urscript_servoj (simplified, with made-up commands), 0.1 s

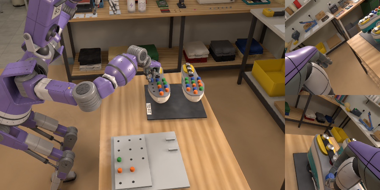R joints 129 36 -79 83 89 -65 5, 640 -85 160, 4 3 -100, 74 67 5, 4, tips 15 33 124, 16 59 125, 7 45 63, -10 42 56. L joints 159 70 -67 105 95 -110 35, 420 330 359, 0 0 -100, -100 0 0, 96, tips 15 12 123, 21 -106 124, 4 -106 125, -13 -107 122. Torso joints 301. Base. Camera 494 -1205 911, 7 79 -60, 100 -10 -1
right: servoj([2.2578, 0.6362, -1.3765, 1.4408, 1.5468, -1.1314, 0.0880])
right: rq_move(246)
right: set_thumb([0.015, 0.033, 0.124])
right: set_index([0.016, 0.059, 0.125])
right: set_middle([0.007, 0.045, 0.063])
right: set_ring([-0.010, 0.042, 0.056])
left: servoj([2.7734, 1.2281, -1.1712, 1.8318, 1.6521, -1.9198, 0.6155])
left: rq_move(0)
left: set_thumb([0.015, 0.012, 0.123])
left: set_index([0.021, -0.106, 0.124])
left: set_middle([0.004, -0.106, 0.125])
left: set_ring([-0.013, -0.107, 0.122])
set_torso([0.301])
set_base([0.000, 0.000, 0.0000])

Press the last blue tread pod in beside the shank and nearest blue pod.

right: servoj([2.2168, 0.6361, -1.3803, 1.4418, 1.5287, -1.1114, 0.0845])
right: rq_move(255)
right: set_thumb([0.021, 0.071, 0.104])
right: set_index([0.024, 0.021, 0.103])
right: set_middle([0.007, 0.045, 0.062])
right: set_ring([-0.010, 0.043, 0.056])
left: servoj([2.7655, 1.2288, -1.1758, 1.8312, 1.6480, -1.9117, 0.6133])
set_torso([0.302])
set_base([0.000, 0.000, 0.0004])
